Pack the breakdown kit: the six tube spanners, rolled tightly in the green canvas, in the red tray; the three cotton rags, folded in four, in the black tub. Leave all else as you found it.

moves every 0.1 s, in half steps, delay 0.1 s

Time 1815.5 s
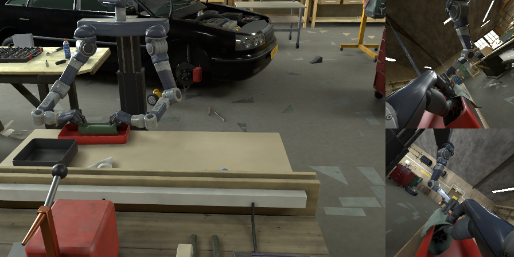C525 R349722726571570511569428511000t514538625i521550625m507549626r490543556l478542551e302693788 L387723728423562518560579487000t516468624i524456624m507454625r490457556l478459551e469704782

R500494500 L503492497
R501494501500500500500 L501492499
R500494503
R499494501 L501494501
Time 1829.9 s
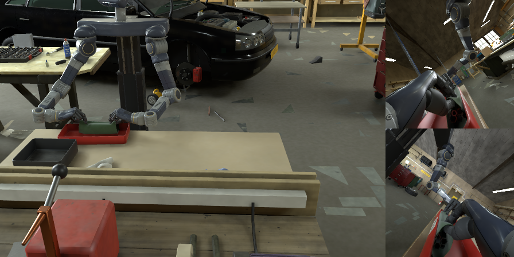C525 R349721729571569511569428510000t514538625i521550625m507549626r490543556l478542551e302694791 L387721729423562518560579487000t515467624i523456624m506455625r490457556l478459551e469704784

R500504503 L503504503
R502504504 L502504504
R502502504 L502504504
R500500503
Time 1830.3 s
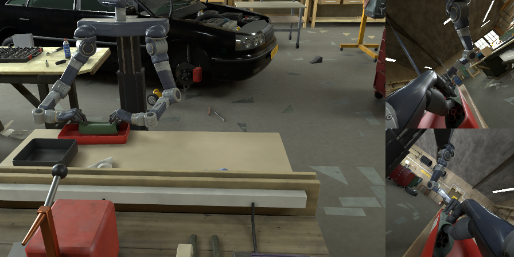C525 R349722729571569511569428511000t514538625i521550625m507549626r490543556l478542551e302694791 L387722730423562518560579487000t515467624i523456624m506455625r490457556l478459551e468704784

R500500503 L501502501
R500500503
hold
hold
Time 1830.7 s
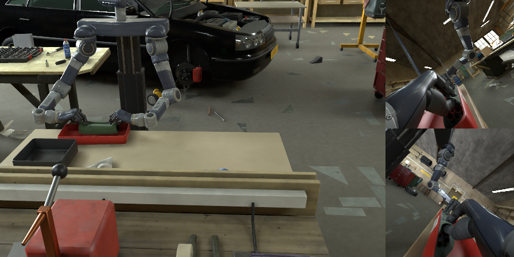C525 R349722729571569511569428511000t514538625i521550625m507549626r490543556l478542551e302694791 L387722730423562518560579487000t515467624i523456624m506455625r490457556l478459551e468704784

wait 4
Rt503526489i498487494m498491494r500500501l500500501 Lt505466484i495512494m498513490r500500501l500500501
R503498503t502511495i502501499m499502497r500500503l501498502 L500498503t503482493i499498499m500499496r500501502l501501503
R504496501t501493499i504514500m500516500r500498507l500499504 Lt501501499i501482502m500482501r500501505l501502507
R506496503t501486500i502514500r500498508l500498505 L500496503t500509501i501479502m500479501r500502505l500501504
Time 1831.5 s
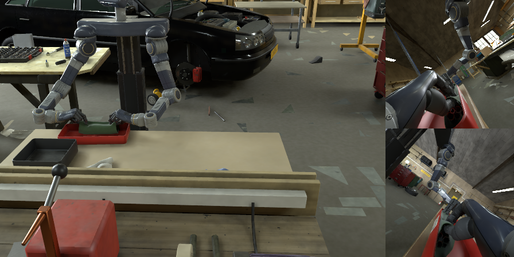C525 R350722729571570511569428511000t515539624i523554625m507554624r490542559l478540553e302694791 L387722730423562518560579487001t515464623i523449625m506448624r490458558l479460554e468704784

R506496503t501483500i502518499m499517501 L500496503t500514502i500481500m500480501l500501502
R506496503t500490500i501509500m499509500r500499503l500500502 L499496501t500509501i500489500m500490500r500500502l500500502
Rt500497500i501504500m499504500r500500502l501500502 L497496503m500497500r500500502
R504496501r500500501 Li500499500m500501500
